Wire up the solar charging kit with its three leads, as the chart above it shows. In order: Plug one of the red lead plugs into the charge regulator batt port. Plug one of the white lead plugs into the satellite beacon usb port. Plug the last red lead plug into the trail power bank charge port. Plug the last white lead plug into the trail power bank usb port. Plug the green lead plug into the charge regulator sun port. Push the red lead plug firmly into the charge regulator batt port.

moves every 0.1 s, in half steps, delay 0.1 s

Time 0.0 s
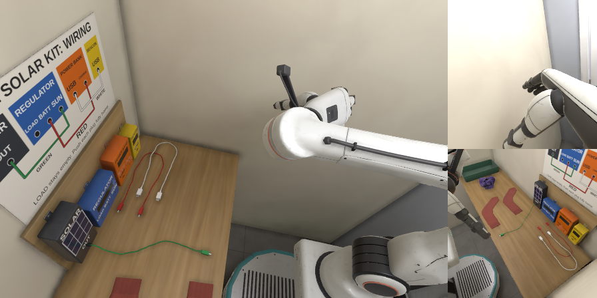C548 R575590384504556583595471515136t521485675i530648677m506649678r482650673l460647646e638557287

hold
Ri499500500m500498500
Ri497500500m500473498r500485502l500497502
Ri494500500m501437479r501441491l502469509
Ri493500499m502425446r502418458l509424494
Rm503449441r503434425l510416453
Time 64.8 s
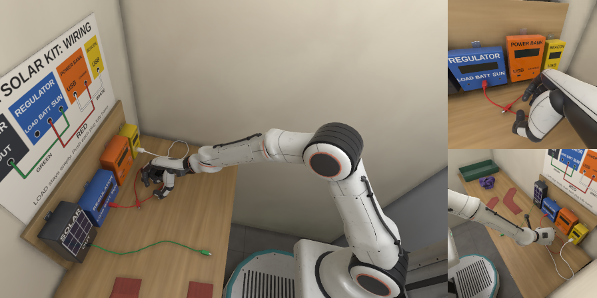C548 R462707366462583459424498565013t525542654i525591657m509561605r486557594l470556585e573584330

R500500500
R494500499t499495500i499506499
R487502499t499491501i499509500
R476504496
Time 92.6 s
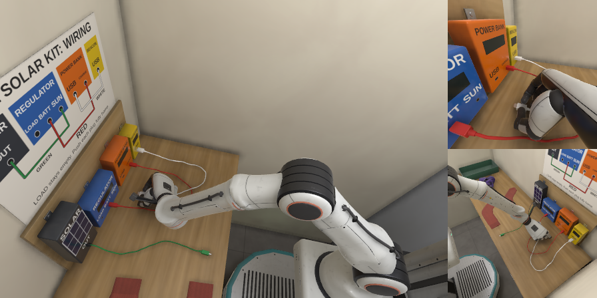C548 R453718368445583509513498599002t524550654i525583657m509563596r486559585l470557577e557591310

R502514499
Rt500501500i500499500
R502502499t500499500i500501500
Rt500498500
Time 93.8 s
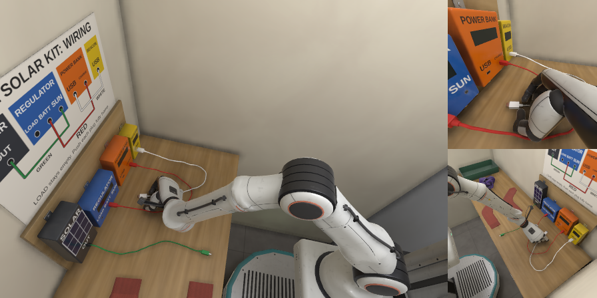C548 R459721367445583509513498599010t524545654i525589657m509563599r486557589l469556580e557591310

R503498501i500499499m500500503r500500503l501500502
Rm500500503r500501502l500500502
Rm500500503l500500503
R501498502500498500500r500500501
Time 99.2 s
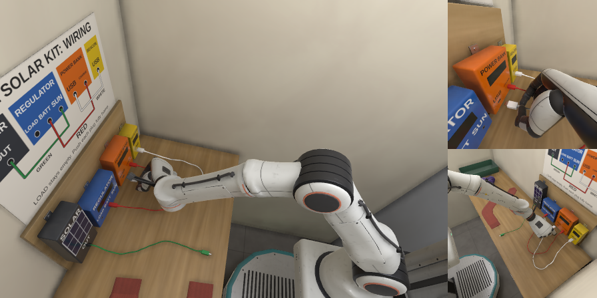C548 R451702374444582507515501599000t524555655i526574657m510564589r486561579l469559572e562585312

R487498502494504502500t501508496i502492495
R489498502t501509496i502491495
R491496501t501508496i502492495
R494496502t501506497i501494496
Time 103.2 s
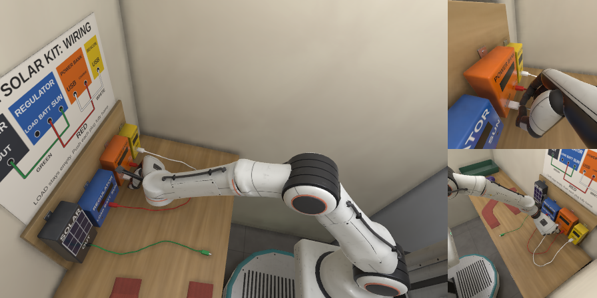C548 R444701375443582505518506598000t523555654i526575658m510564589r486561579l469559572e559590313

R504498499i502491495
R506498498
R506498498t502507497i501492495
Rt501504498i501494497
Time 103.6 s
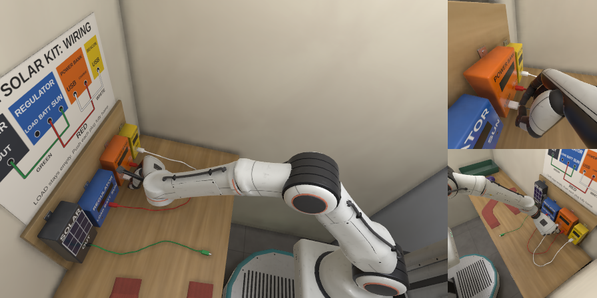C548 R444701375443582505517506598000t524555655i527575658m510564589r486561579l469559572e559589313

R504498499t501505498m500500501
Rt501506497i501493496
hold
Rt501502498i501498497m500500503r500499502l501499502
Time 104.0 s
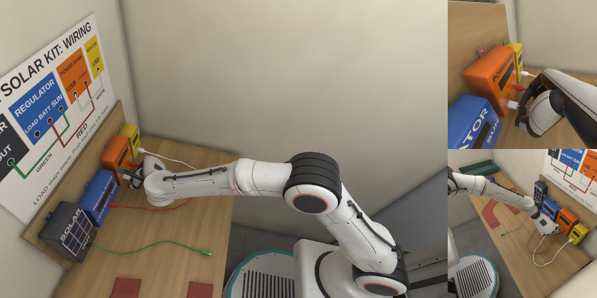C548 R444701375443582505517506598000t524555655i526574658m510564589r486561579l469559572e559589313

Rt500495500i499508499m499500506r500498505l501499505
Rt500490500i498514499m499497511r500495510l502496508
Rm499499512r500497510l501498509
Rt500494500m500500508r500499507l500499506
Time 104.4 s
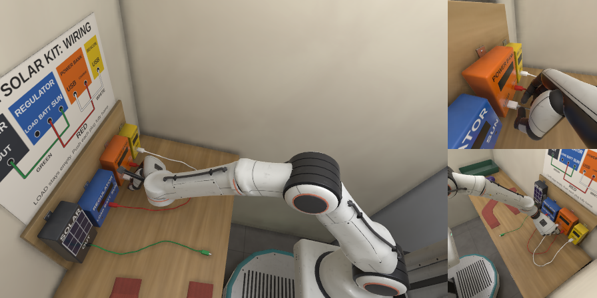C548 R445701375443582505518506598004t524548655i525585656m509561599r486557588l470556580e559589313

Ri500502500m500500503r500500503l500500503
Rm500500502r500500502l500500502
R503496501
R506488498
R512480497
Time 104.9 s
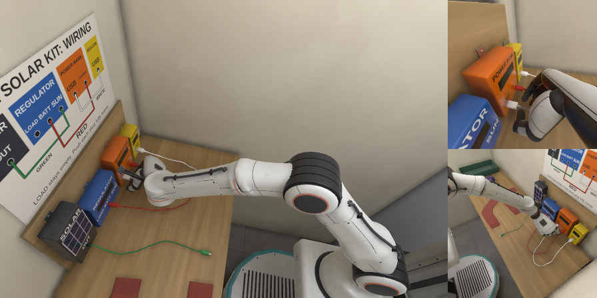C548 R445701375443582505518506598010t524544655i525589656m509561605r486557594l470556585e559589313

R517476496
R522476497500502500500
R529474498
R539472494497498499500t500499500i499501500
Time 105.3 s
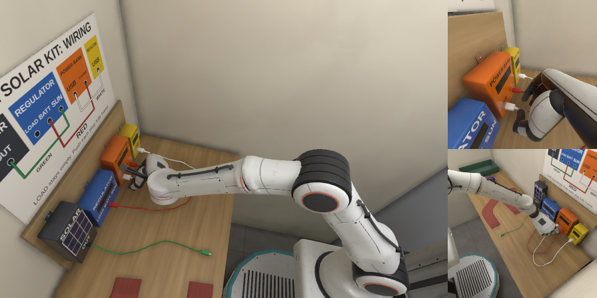C548 R448697374443582505518506598010t524544655i525589656m509561605r486557594l470556585e563585312

R553474489493488500500
R561478484489474502500i500501500
R558486483485462507500
R550494484482454509500
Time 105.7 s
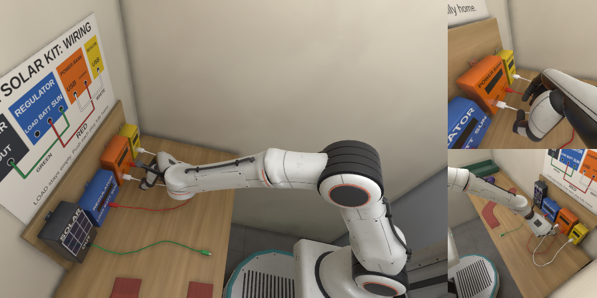C548 R458692372442582497509510599011t524543655i525591657m509562605r486557594l470556585e573575311

R537500488484458508500
R525498491488466510500
R521502491488470510500
R524504489486466511500
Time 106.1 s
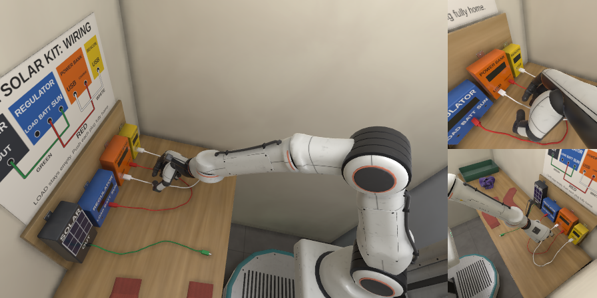C548 R466690367442576471478520596012t524543655i525591657m509562605r486557594l470556585e583571316

R529504486484456513500
R531504485484450515500
R529504486485448517500
R526502485490448518500
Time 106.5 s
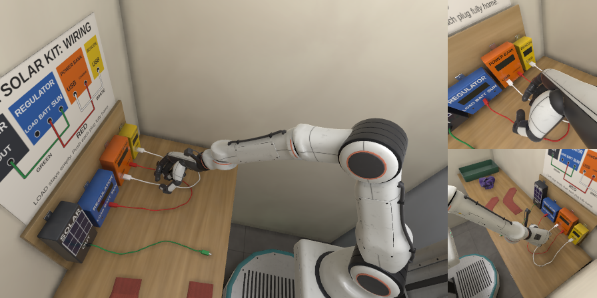C548 R472691363448567446448526582012t524543655i525591657m509562605r486557594l470556585e585573324

R527504483493448519500
R526504481495448518500
R524502482498448518500
R524502482500446519500
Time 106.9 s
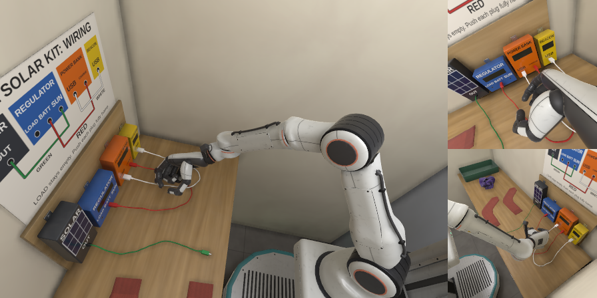C548 R478692358466558426419521554012t524543655i525591657m509562605r486557594l470556585e582580336

R523502480502448518500
R522502479506448517500
R522502479508448516500
R522500476510448515500
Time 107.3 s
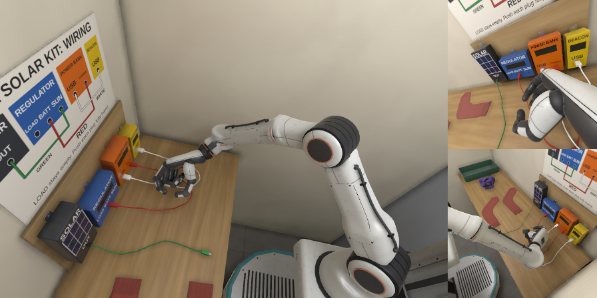C548 R484692354490558419402508519012t524543655i525591657m509562605r486557594l470556585e578590344

R521502474513448516500
R521500474513448516500
R523502473513448513500
R524502470513450513500
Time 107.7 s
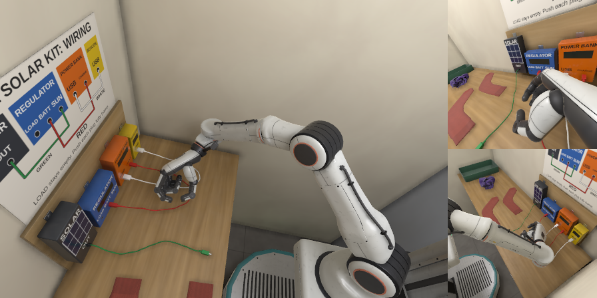C548 R490693349513566426402497480012t524543655i525591657m509562605r486557594l470556585e573597345

R524502468513448513500
R527502468514448510500
R529504464515448509500
R533504462514448510500
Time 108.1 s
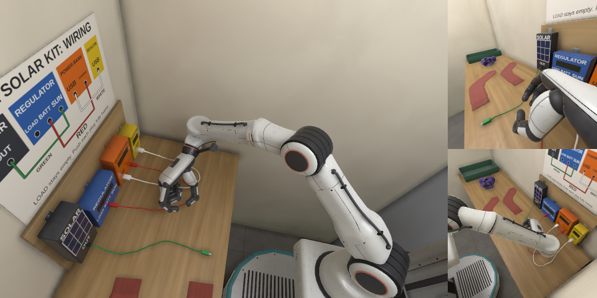C548 R496694344533576443418493444012t524543655i525591657m509562605r486557594l470556585e568600343

R534504461513448508500
R541508457513448506500
R548514450513448506500
R551520450508458505500
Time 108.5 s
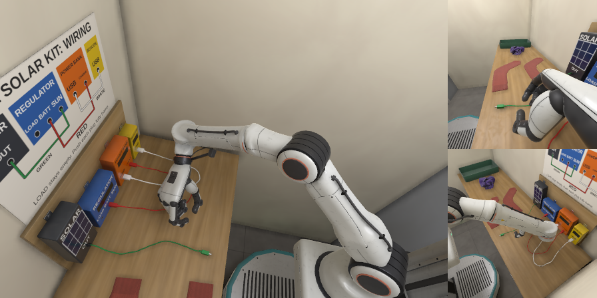C548 R505696336545583468447496415012t524543655i525591657m509562605r486557594l470556585e564597335

R552530452502470499500
R540536467498482494500
R520538482497492492500
R507528493
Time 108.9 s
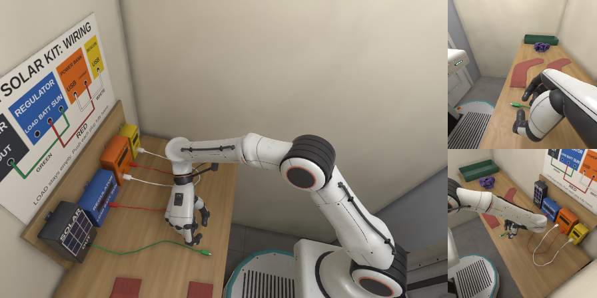C548 R515703328551584482469499405012t524543655i525591657m509562605r486557594l470556585e563594329

R503512498
hold
hold
R506510484500498500500
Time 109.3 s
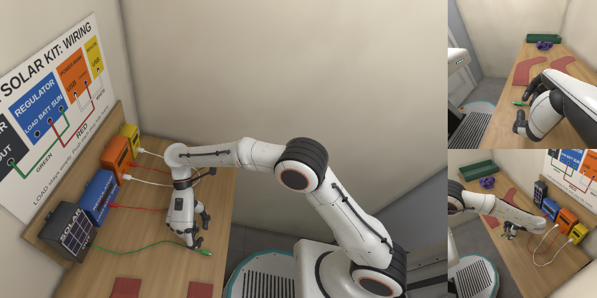C548 R516707327553583482470499405012t524543655i525591657m509562605r486557594l470556585e561596329

R510522467500494500500
R513530458498490501500
R513532458498488501500
R509536466500490500500
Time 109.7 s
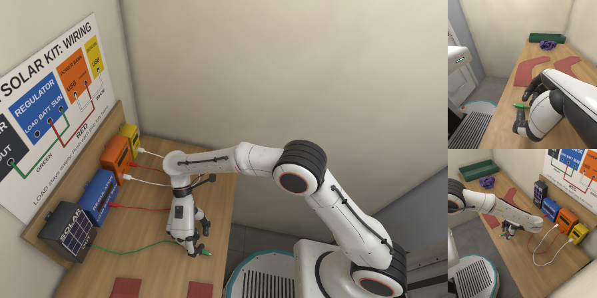C548 R518711321554583484474498403012t524543655i525591657m509562605r486557594l470556585e559597327

R508536476500492500500
R505528490
R502520496
R501514497
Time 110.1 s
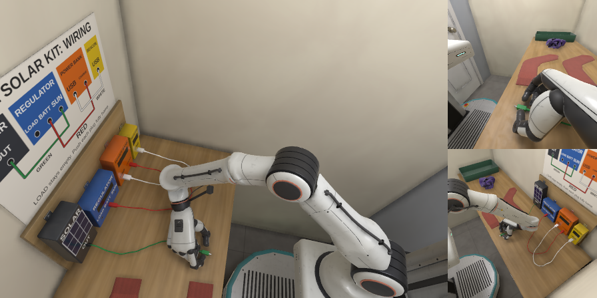C548 R520719316555582487480498402012t524543655i525591657m509562605r486557594l470556585e556600325

R502508499
R503504501
hold
hold
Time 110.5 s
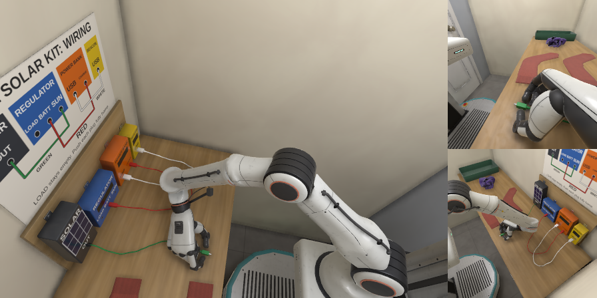C548 R520721316555582487480498402012t524543655i525591657m509562605r486557594l470556585e555602325

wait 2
R502500499
hold
R502500499
Rt500505500i500495500
hold
Ri500495500
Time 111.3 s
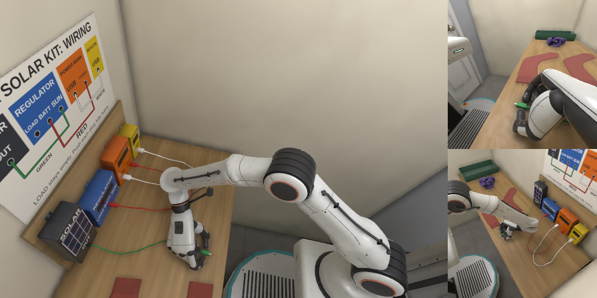C548 R519721316555583487480498402008t524546654i525588657m509562605r486557594l470556585e555602325

Rt500502500i501495500
Rt500502500i501495500
Rt500502500i501494500
Rt499503500i500494500
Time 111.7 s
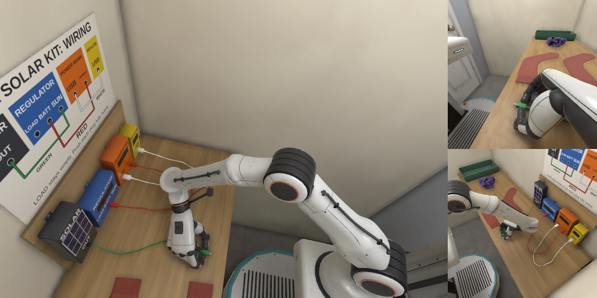C548 R519721316555583487480498402002t525549654i526583657m509561605r486557594l470556585e555602325

Rt500499500i500499499
Rt500501499i500498498m500500499r500500499l501500499
R500502500t501504498i501496497m500500496r500501496l501500496
Rt500504498m500500495r500500496
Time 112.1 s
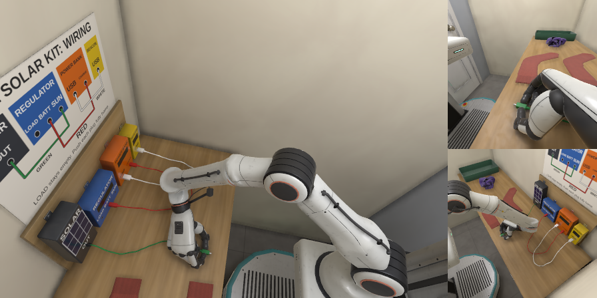C548 R519721316555583487480498402001t525549654i526581657m509562604r486557593l470556584e555602325

Rt499502499i500498499m500500495r500500496l501501496
Rt499502499m500500495r500500496l501501496
Rm500500496r500501496
Rm500500496r500501496l500501497
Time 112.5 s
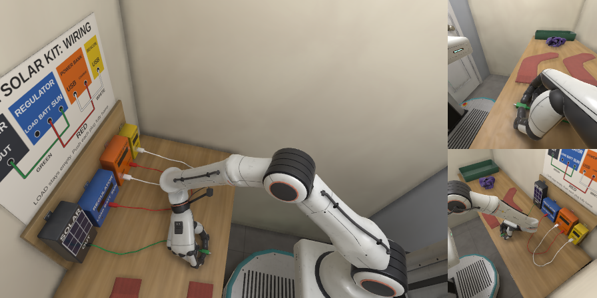C548 R519722316555583487480498402000t525550654i526580656m509562597r486557587l470557579e555602325

Rt500503499i501497498m500500496r500501496l500501497
Rt500504499i501496498m500500496r500501496l500501497
Rt500503499i501497498m500501496l500501497
Rt500501500i500499500m500502498r499502498
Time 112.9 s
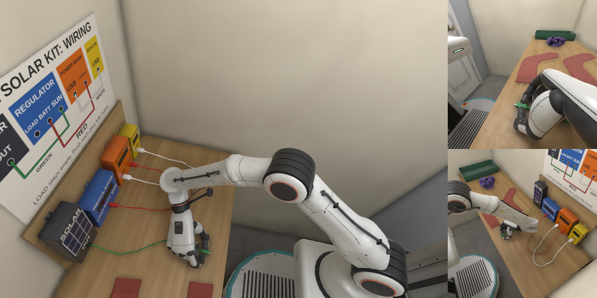C548 R519722316555583487480498402000t525550654i526580656m509562592r486558582l470558575e555602325

R502494499m500501501r499502500l500500501
R503488501501500502500t499501500m500500503r499501502
R503480501502500503500t499502500i500497499m500499503r500500502l501499502
R503476501501500504500
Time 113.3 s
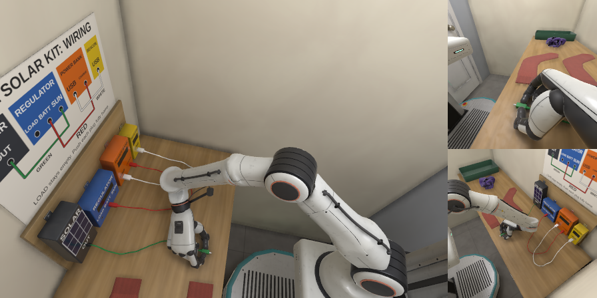C548 R519720316554583487480498402001t524549654i526581657m509563593r486560583l469558575e556601325

R497470502501502504500
R492464505501504504500t501503499m500500501r500500501l500500501
R483458514502508506500
R475460521501516504500
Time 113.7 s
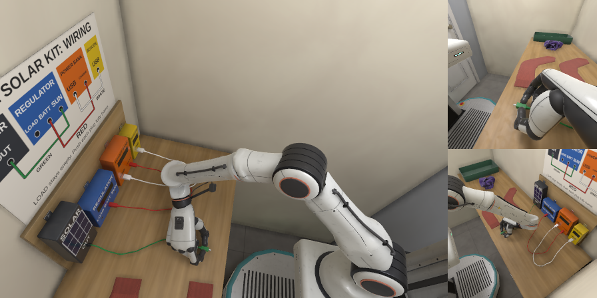C548 R518713317551585487478498403000t524550654i526580657m509562594r486559584l469558576e559596324

R472464523497526502500
R472470523493530500500
R475476524492534498500t501504498i501496498m500501500r500500499l501500499
R476480522492536495500i501495498m500501498r500501498l501501498
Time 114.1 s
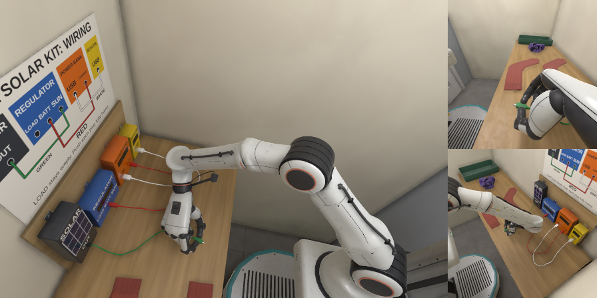C548 R511706321546585475459495409000t524550654i526580657m509562594r486559584l469558577e562593327

R480482520491536494500t500505499m500501497r500501497l500501497
R481486519490536495500t500505498i501494497m500501497r499501497
R481488519490536495500t501506498m500501497r499501497l500501498
R481488519490536495500t501505498
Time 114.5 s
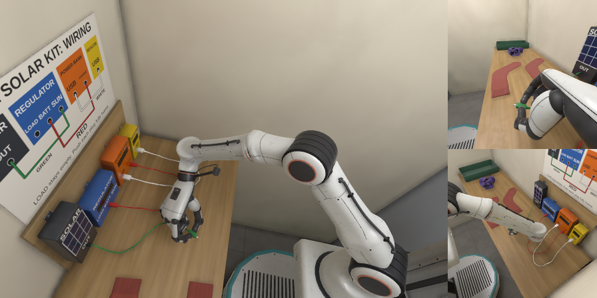C548 R505702325540581457435492424000t524550654i526580657m509564591r486560581l469559573e565594333

R481486519490536495500
R482488516490536492500t501506498
R482490516490536492500
R482490516490536492500
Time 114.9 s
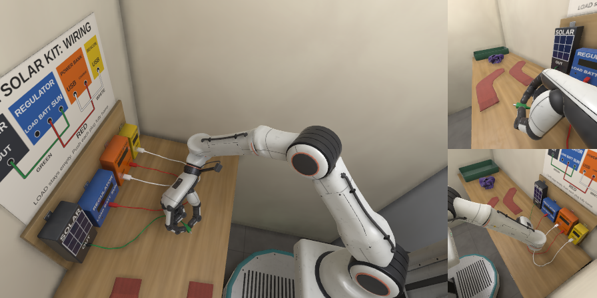C548 R500700328530575441416491446000t524550654i526580657m509564589r485561580l469560573e569593337

R485490517490536492500
R484492515490536492500
R484492515490534492500
R484492515490534492500
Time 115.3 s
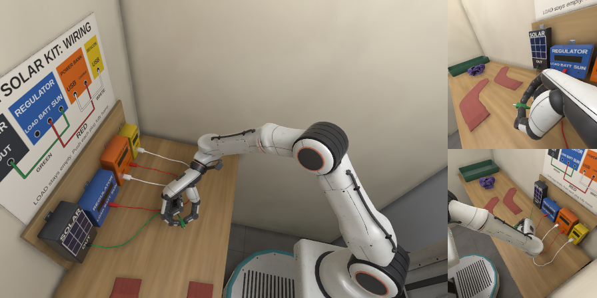C548 R495698331517568428405494471000t524551654i526580657m509564589r485561580l469560573e572591339

R484492515491536489500
R484492515492536488500
R484494515493534490500
R483494514493534490500
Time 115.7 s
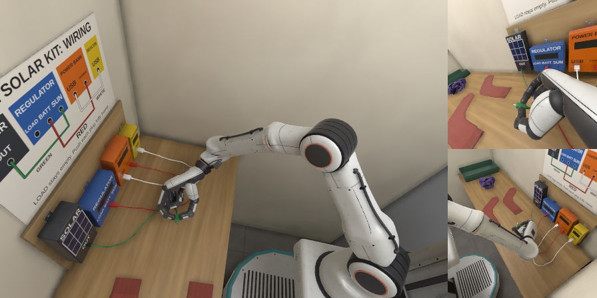C548 R490696335502561421400501498000t524551654i526580657m509564589r485561580l469560573e575588339

R484496513492536488500
R483494514494536487500
R483496514495536489500
R482496512497536488500
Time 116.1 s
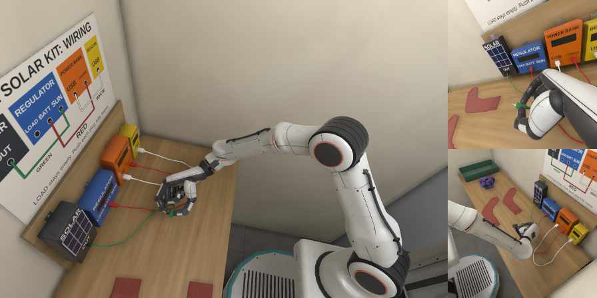C548 R485695338486557419404511524000t524551654i526580657m509564589r485561580l469560573e578584337

R482496512498534487500
R482496512498534487500
R482496512500536488500
R479498511501536487500
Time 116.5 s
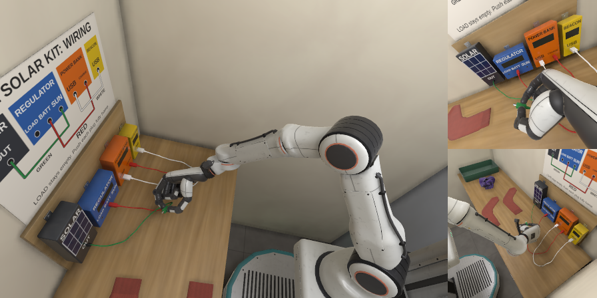C548 R480695342470557423415521548000t524551654i526580657m509564589r485561580l469560573e581579332

R478498510503536486500
R479500511505536485500
R479498511506534487500
R478500510507534486500
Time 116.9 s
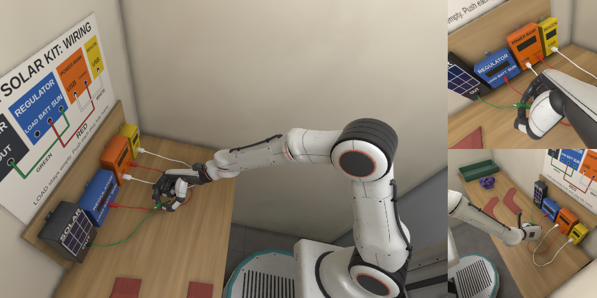C548 R474695345456561434434528570000t524551654i526580657m509564589r485561580l469560572e582574325

R475500509509536485500
R475500509510536486500
R475500509510536486500
R474502507510534486500
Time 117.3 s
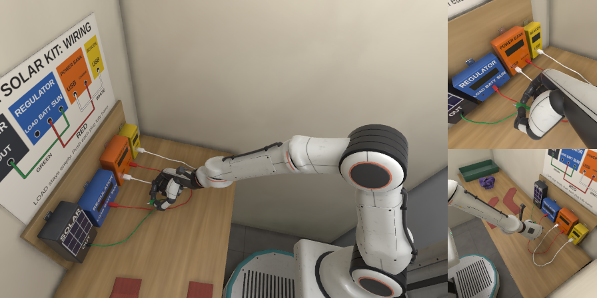C548 R468696349448569451458530586000t524551654i526580657m509564589r485561580l469560572e582571318

R474500507510530489500
R479500504509526492500
R483498504509522492500
R482498505509520492500
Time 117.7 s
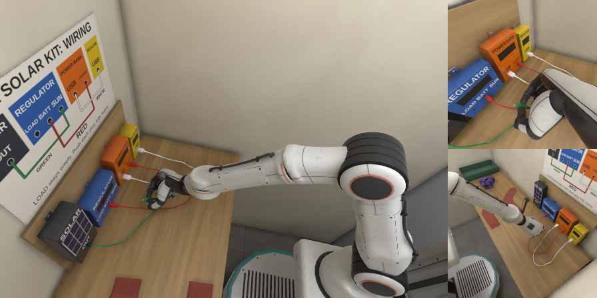C548 R463698351444576467481527594000t524551654i526580657m509564589r485561580l469560572e579572312

R474502507508524490500
R465504508509530492500
R462506508510528493500
R459508510508524495500
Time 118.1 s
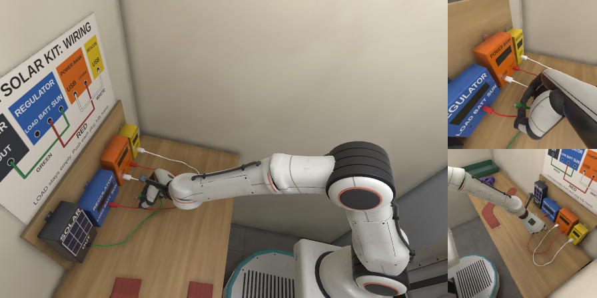C548 R457699354444581483501522598000t524551654i526580657m509564589r485561580l469560572e573575309

R456510509506518498500
R457510507506512501500
R467508507
R474506505t501505498i501495498r500501499
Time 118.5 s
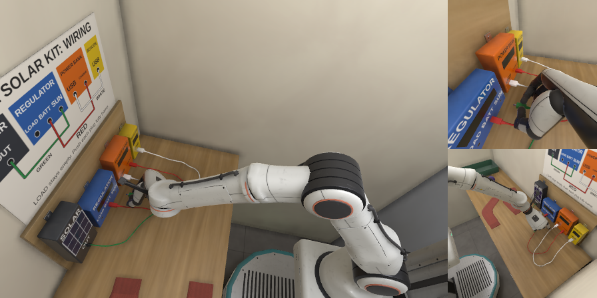C548 R447701356444582493513518598000t525551654i526580657m509564589r485561580l469560572e564582307

hold
R497498499
Rt500503499i500497499
R502498499501500502500t500502499m500499502r500499502l501499502
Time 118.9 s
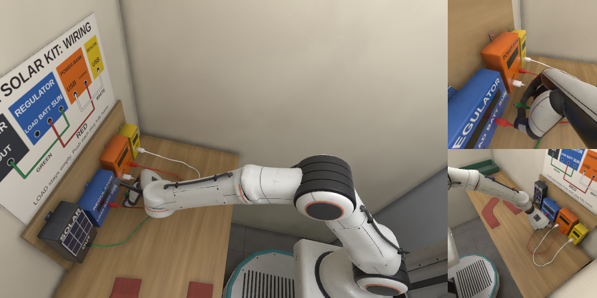C548 R445702357444582493513517598000t525551654i526580657m509564589r486561579l469560572e562585308

R503498501t501502499m500499504r500499503l501498503
Rm500499504r500499503
Rr500499502l501499502
hold
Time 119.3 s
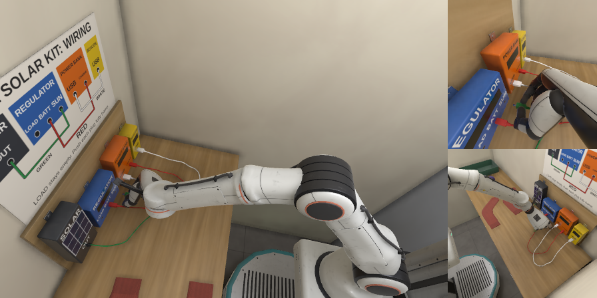C548 R445702357443582493513517598000t525550654i526580657m509563593r486560583l469558575e562585308

R498498501t500505498i501495497
R493498500500504500500t500506498i501494497m500500498r500501498l500501499
R488498500500506500500i501493497m500501497r500501497l500501498
R487498502500506500500t501506498m500501497l500501497
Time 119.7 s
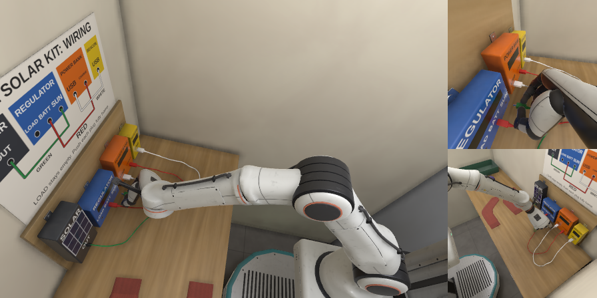C548 R443702357443582494515517597000t525550654i526580657m509563592r486560583l469558575e561585307

R485498503500506500500m500501498r500501498
R484498501500508500500
R488498500m500500499r499501499l501501499
R491498501501502502500t501508497i501493496
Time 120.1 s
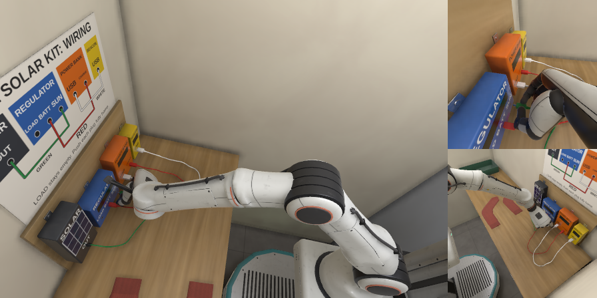C548 R440702358443582497520517596000t525550654i526580657m509564590r486561580l469559573e558588307

R491496501t501507497m500500499r500501499
R491498501i501494497
R494498502r500500499
R496498501t501506498
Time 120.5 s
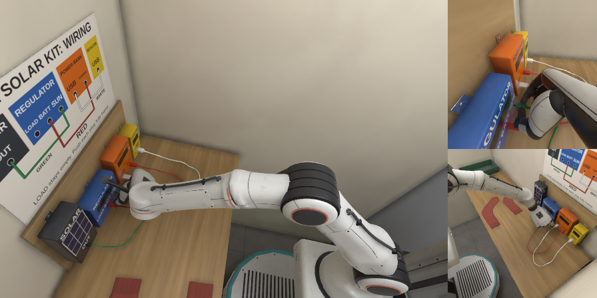C548 R438702358443582498520517596000t524551654i526580657m509564589r486562580l469560572e557590307

R496498501t502507497i502492496
Rt502509497i502491496
Rt502510496i502490495
Rt503511495i502489494
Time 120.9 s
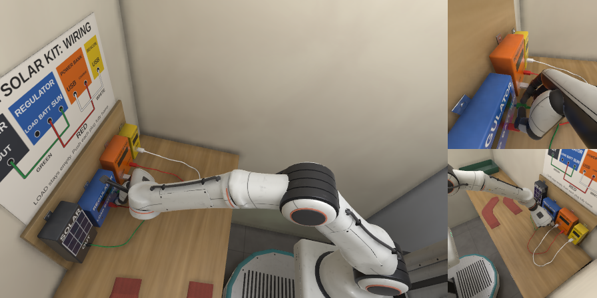C548 R437702358443582498520517596000t524551654i526580657m509564589r486561579l469560572e557591307

Rt503512495i502487493
Rt503519491i503482489m500500501
Rt504520490i504480488
R497498499t504521490
